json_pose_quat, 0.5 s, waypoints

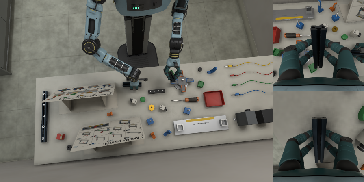R 432 -106 19, 0 0 -100, 99 -15 0, 23, tips 19 -18 130, 19 21 131, -19 21 131, -19 -18 131. L 464 138 180, 70 -11 -71, -15 -99 0, 23, tips 19 18 130, 19 -21 130, -19 -20 131, -19 19 131. Base. Camera 795 -156 1315, -23 4 -97, 15 99 1
{"right": {"position": [0.432, -0.106, 0.019], "rotation": [0.001, 0.760, 0.650, 0.001], "gripper": 0.023, "thumb": [0.019, -0.018, 0.130], "index": [0.019, 0.021, 0.131], "middle": [-0.019, 0.021, 0.131], "ring": [-0.019, -0.018, 0.131]}, "left": {"position": [0.464, 0.138, 0.180], "rotation": [0.030, 0.921, -0.067, 0.382], "gripper": 0.023, "thumb": [0.019, 0.018, 0.130], "index": [0.019, -0.021, 0.130], "middle": [-0.019, -0.020, 0.131], "ring": [-0.019, 0.019, 0.131]}, "base": [0.000, 0.000, 0.000]}

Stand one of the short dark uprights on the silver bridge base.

{"right": {"position": [0.432, -0.106, 0.049], "gripper": 0.008, "thumb": [0.019, 0.014, 0.112], "index": [0.019, -0.025, 0.099], "middle": [-0.019, -0.024, 0.100], "ring": [-0.019, 0.025, 0.100]}, "left": {"position": [0.463, 0.137, 0.180], "rotation": [0.028, 0.920, -0.073, 0.383], "gripper": 0.008, "thumb": [0.019, -0.011, 0.115], "index": [0.019, 0.023, 0.100], "middle": [-0.019, 0.025, 0.097], "ring": [-0.019, -0.025, 0.101]}}
